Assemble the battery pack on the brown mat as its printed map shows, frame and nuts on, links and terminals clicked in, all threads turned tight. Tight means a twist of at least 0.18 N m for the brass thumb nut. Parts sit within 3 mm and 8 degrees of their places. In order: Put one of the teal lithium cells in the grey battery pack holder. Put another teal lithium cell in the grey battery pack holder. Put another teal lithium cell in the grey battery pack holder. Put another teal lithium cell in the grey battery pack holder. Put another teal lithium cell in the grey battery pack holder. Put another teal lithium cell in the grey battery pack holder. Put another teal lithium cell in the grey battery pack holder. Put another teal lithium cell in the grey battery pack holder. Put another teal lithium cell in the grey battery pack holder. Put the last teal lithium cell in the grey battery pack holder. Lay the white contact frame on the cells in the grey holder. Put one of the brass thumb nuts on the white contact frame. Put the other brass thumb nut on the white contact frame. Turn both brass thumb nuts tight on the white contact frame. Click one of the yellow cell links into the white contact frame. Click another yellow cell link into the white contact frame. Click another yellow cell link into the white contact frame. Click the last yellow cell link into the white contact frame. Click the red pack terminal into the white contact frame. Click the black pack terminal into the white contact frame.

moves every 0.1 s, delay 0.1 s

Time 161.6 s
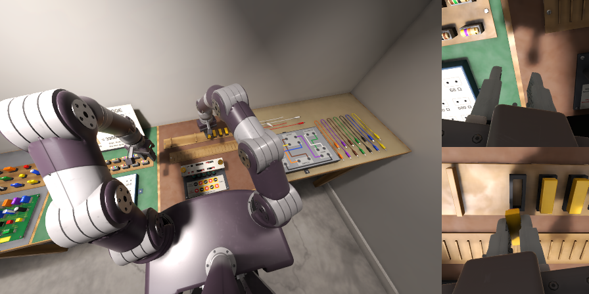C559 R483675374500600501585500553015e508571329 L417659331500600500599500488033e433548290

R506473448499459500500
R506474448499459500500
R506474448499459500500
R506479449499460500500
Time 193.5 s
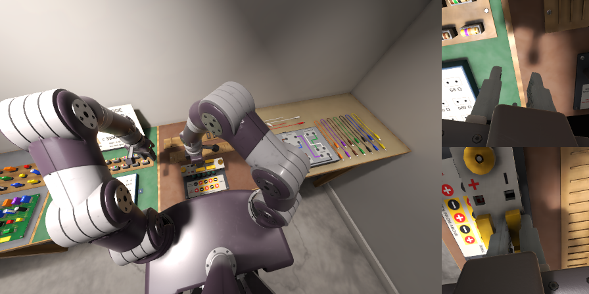C559 R474669329500600500477500597015e504554303 L417659332500600500599500488033e433548291

R501510499
hold
hold
R501503499
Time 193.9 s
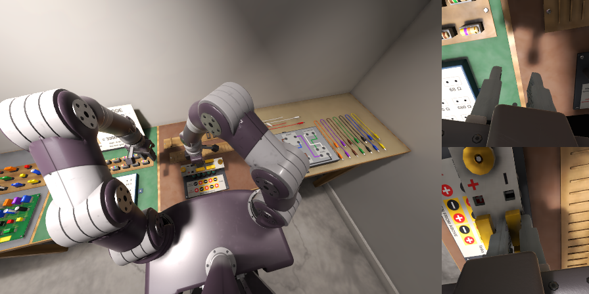C559 R473669329500600500477500597015e503555304 L417659332500600500599500488033e433548292

R501498499500500500500
R501497499
hold
hold
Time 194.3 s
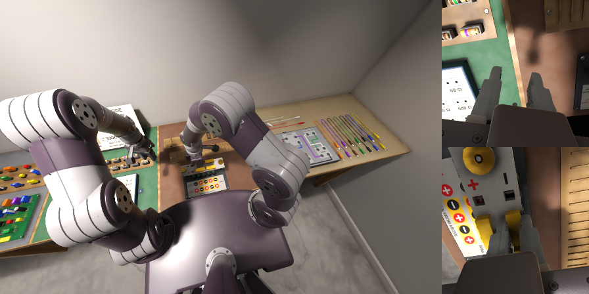C559 R474669328500600500477500597015e504554303 L417659332500600500599500488033e433548290

hold
R501498499500500500513
R501499499
hold
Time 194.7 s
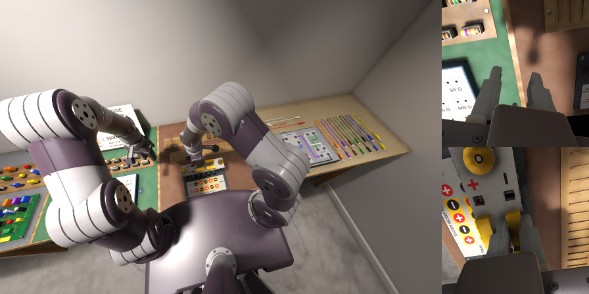C559 R474669329500600500477500597028e504554303 L417659332500600500599500488033e433548290

hold
R501497500
R501493501
R505487506
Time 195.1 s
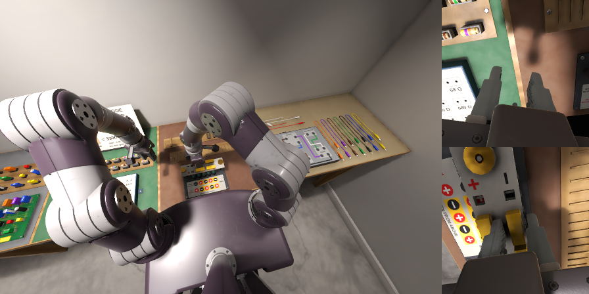C559 R474668329500600500477500597028e505554302 L417659332500600500599500488033e433548291

R511483514
R520486528500499500500
R529492540
R534499548500499500500
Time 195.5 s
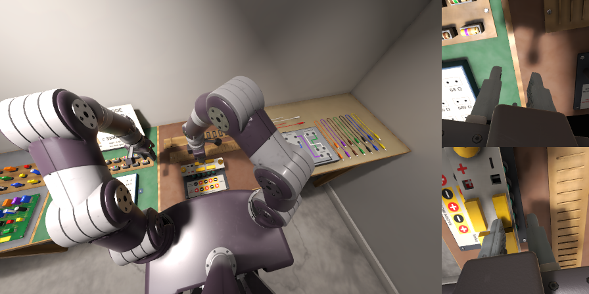C559 R479663337500600500476500597028e511552307 L417659332500600500599500488033e433548291

R536504552
R537509553501499499500
R536512552501499499500
R536513551501498500500
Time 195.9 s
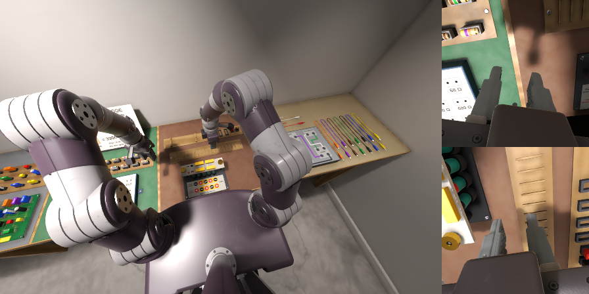C559 R494665358500600500475500597028e517557319 L417659332500600500599500488033e433548290

R536513552
R536513552501499499500
R536514551501499499500
R532515546
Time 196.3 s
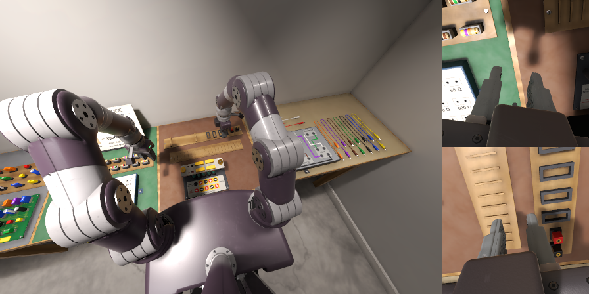C559 R508670380500600499473501596028e524568332 L417659332500600500599500488033e433548290

R527515539
R519513527
R512509516
R505504507
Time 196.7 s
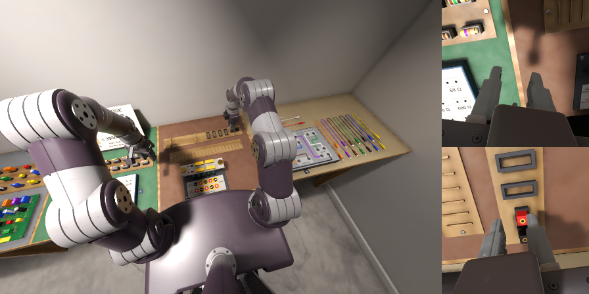C559 R518676394500600499473501596028e528577340 L417659331500600500599500488033e433548290

hold
hold
hold
R500502499
